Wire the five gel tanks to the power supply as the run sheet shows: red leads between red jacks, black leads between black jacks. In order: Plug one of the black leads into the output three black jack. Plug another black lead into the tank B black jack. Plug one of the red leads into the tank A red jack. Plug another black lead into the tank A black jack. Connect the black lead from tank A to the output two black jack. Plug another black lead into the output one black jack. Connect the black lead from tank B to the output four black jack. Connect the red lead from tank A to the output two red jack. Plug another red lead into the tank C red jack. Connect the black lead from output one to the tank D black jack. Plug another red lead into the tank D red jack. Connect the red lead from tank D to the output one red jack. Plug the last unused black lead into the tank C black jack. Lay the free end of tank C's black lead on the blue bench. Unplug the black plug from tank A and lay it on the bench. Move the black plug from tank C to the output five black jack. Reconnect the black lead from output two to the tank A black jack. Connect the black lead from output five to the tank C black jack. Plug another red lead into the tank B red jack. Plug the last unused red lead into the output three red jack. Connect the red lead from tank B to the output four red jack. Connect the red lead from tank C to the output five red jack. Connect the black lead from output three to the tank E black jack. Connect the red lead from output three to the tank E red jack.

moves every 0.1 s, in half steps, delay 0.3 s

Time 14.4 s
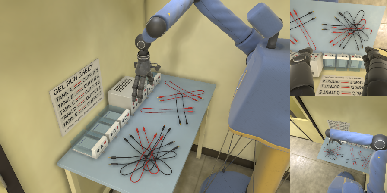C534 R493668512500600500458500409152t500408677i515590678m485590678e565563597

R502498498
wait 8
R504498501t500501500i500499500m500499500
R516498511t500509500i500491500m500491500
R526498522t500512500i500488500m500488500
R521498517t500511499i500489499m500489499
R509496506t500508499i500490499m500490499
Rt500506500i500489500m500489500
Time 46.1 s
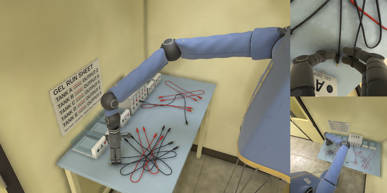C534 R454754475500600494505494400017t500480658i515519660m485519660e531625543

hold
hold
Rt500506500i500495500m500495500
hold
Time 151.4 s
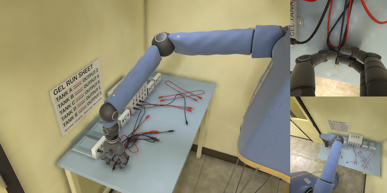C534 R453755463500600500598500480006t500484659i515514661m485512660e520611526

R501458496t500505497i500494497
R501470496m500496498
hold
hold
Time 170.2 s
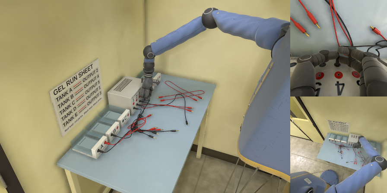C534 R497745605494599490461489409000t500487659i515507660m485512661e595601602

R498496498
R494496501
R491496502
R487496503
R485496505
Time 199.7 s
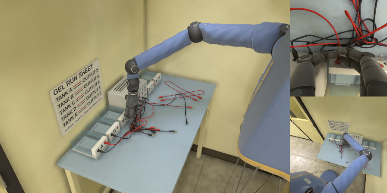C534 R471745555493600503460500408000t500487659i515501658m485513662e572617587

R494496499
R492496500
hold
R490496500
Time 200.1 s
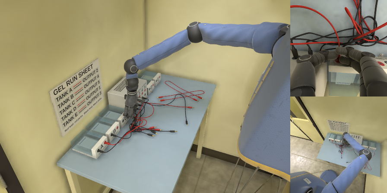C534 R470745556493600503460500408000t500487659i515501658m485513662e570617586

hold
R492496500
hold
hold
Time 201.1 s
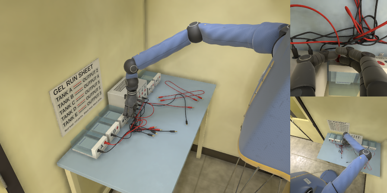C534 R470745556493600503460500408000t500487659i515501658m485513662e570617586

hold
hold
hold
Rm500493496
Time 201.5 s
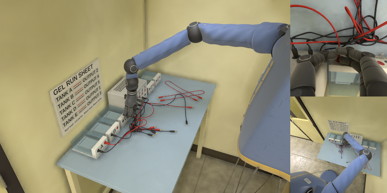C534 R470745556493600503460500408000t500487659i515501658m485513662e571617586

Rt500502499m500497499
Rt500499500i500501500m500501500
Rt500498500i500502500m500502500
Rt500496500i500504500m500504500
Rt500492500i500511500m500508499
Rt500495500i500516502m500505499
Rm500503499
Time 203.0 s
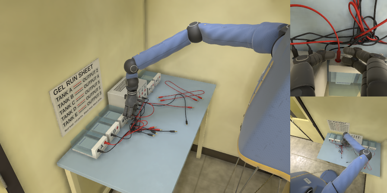C534 R470745556494600503460500408018t500479659i515521660m485519660e571617586

R507498495498500498500
Ri500499500
Ri500499500
Ri500499500
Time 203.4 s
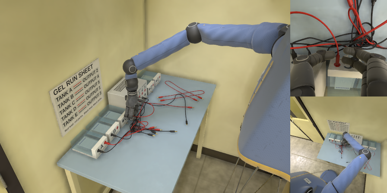C534 R473745554499600500461500408018t500479659i515521661m485519660e569617585

Rt500504500i500496500m500496500
Rt500505500i500495500m500495500
Ri500495500m500495500
Rt500504500i500495500m500495500
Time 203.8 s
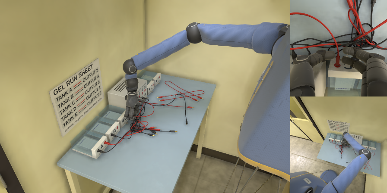C534 R474745554500600500461500408017t500479659i515520660m485519660e569617585

Rt500504500i500495500m500495500
Ri500495500m500495500
Rt500501500i500495500m500500499
R500498498t500499499i500495500m500500499
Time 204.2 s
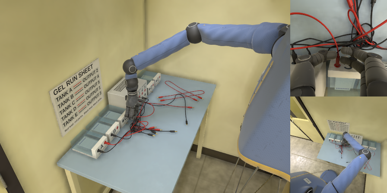C534 R474745554500600500461500408007t500485659i515514660m485513660e569617585

Ri500495500
Ri500495500
Rt500502499i500500499m500499499
Rt500504498i500499498m500497498
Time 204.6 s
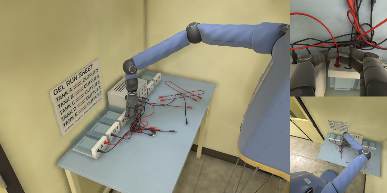C534 R474745554500600500461500408001t500486659i515508660m485512660e569617585

Rm500497499
Rt500504498
Rt500505498m500496499
Ri500498499
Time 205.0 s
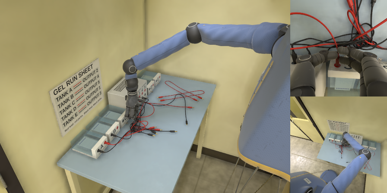C534 R474745554500600500461500408000t500486658i515506660m485512660e569617585

Rt500505497m500495498
Rt500506497i500497499
R496498499i500497498
R494498501
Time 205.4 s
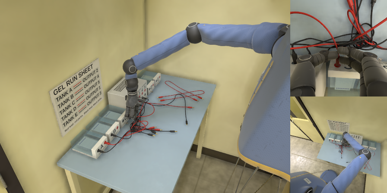C534 R474745554499600500461500408000t500487659i515505659m485512660e569617585

R489496502
R487496503
R485496505
R482496507
R480496506
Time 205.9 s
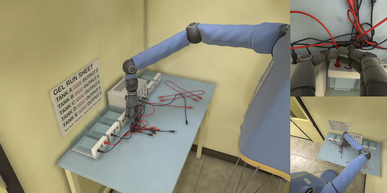C534 R473745554500600500461500408000t500487659i515505659m485512660e569617585

R483496505
R500498498500500500500
hold
hold
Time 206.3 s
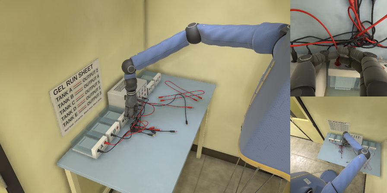C534 R472745555500600500461500408000t500488659i515505659m485512660e568617584

hold
hold
R503496496
hold
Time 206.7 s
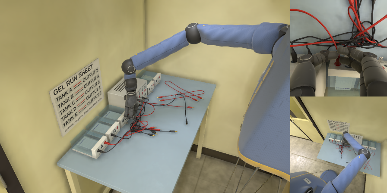C534 R472746555500600500461500408000t500488659i515505659m485512660e568617584

hold
hold
hold
R503496496
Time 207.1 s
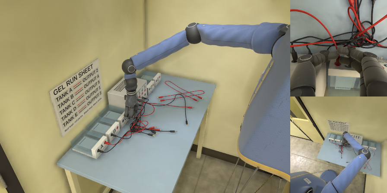C534 R472745555500600500461500408000t500488659i515505659m485512660e568617585

hold
hold
hold
hold
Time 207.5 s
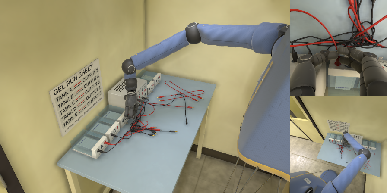C534 R472745555500600500461500408000t500488659i515505659m485512660e568617585

Rt500501498i500503500m500498499
Rt500495500i500510501m500503500
Rt500492500i500513501m500506500
R500498498i500511501m500507500
Ri500508500
Ri500506500m500502500
hold
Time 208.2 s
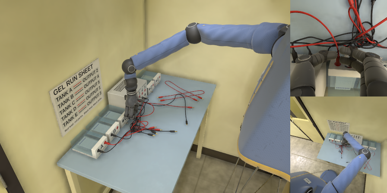C534 R473745555500600500461500408008t500484659i515513660m485515660e569617585

R501490496
R505470495
R509450494500492500500i500500501
R520438490500470500500
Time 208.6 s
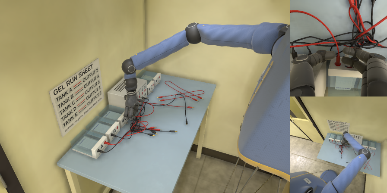C534 R472745555500600500461500408018t500480659i515521660m485519660e568617585

R529436486500448500500i500498500
R535446481500434500500
R537464479500428498500i500498500e512460513
R537480477500426498500e510464510
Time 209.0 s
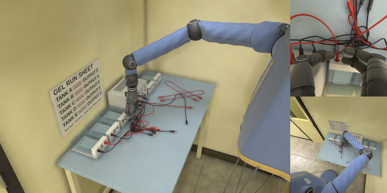C534 R475736554500600500470500404018t500479659i515522661m485519660e571612588

R539492479500424498500i500499500
R539502479500426498500
R537506479498426500500
R537508481498424500500
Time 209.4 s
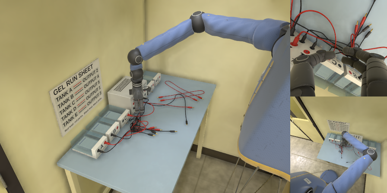C534 R483728550499600500524501403017t500479659i515520660m485519660e575602591

R534506483500426500500e509486506
R534506483500426500500e502480502
R535506481500426500500
R533508480500426500500
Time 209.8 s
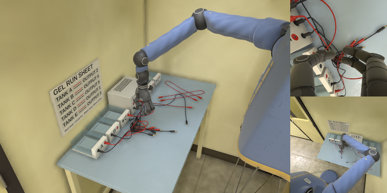C534 R491730546500600500574500433017t500479659i515519660m485519660e578599594

R532508482500424500500
R534508483498426500500
R535508481500426500500e501486504
R535508479500426500500
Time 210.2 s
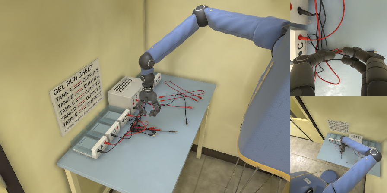C534 R498732542499600500599501484017t500479659i515519660m485519660e579595594

R535506481500424498500
R537506481500426500500
R539510479500426500500e502490502
R541510478500426500500e504496503
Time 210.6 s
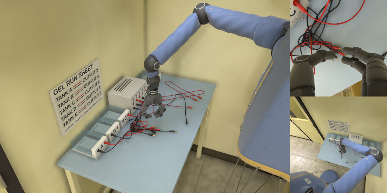C534 R506734539500600500591500541017t500479659i515519660m485519660e580592595

R542510476500426500500
R550512476500424500500
R553512472500432500500e524524513
R557520469500452500500
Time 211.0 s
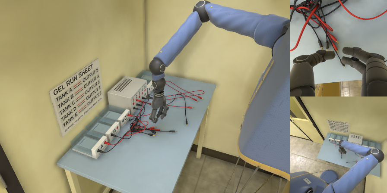C534 R514737535500600500554500584017t500479659i515519660m485519660e580589595

R555526472498474500500
R530528484498490500500
R509530494500498498500
R500516498
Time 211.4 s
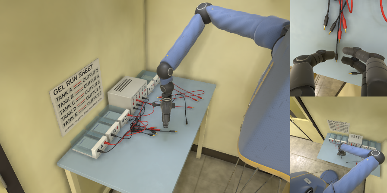C534 R526741529500600500507500600017t500479659i515519660m485519660e584593597

hold
hold
R503498496
R501498496
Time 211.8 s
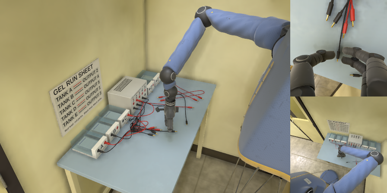C534 R530747527500600500502500600017t500479659i515519660m485519660e584597597

hold
hold
R500518498500502500500
R503538496502506502500
